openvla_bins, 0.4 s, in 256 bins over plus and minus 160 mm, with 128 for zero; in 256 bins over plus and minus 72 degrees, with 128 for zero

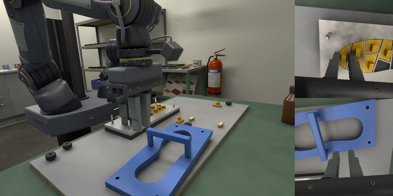R -13 53 381, 7 96 25, -63 24 -74, 17. L -65 73 594, 6 97 25, 63 -23 74, 17. Base. Camera 266, -6 -97 -25

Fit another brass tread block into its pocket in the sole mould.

128 128 128 128 128 128 39 144 103 131 128 122 126 39 128 128 128
